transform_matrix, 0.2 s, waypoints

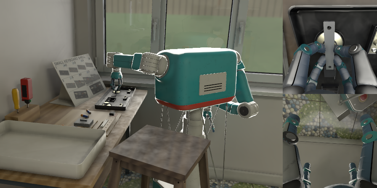R 151 -253 553, -2 2 -100, 99 13 -2, 126, tips 0 -73 123, 72 0 123, 0 72 123, -72 0 123. L 620 184 766, 1 0 -100, 11 -99 0, 18, tips 0 15 122, 17 0 122, 0 -16 121, -16 0 121. Base. Camera -1072 1027 1291, 81 -51 -29, -52 -85 3
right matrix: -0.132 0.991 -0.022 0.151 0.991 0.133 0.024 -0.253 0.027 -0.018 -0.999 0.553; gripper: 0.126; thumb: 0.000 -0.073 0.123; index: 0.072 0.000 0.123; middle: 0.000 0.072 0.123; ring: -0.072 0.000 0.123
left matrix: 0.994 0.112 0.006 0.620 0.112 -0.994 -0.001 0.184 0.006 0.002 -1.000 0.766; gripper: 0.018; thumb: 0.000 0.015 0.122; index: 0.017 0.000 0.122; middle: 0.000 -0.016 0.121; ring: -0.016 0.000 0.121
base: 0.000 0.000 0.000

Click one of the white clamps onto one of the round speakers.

right matrix: -0.132 0.991 -0.024 0.152 0.991 0.133 0.024 -0.253 0.027 -0.021 -0.999 0.553
left matrix: 0.994 0.112 0.000 0.620 0.112 -0.994 -0.002 0.185 0.000 0.002 -1.000 0.749; gripper: 0.003; thumb: 0.000 -0.009 0.106; index: -0.018 -0.001 0.095; middle: 0.000 0.017 0.096; ring: 0.017 0.000 0.096
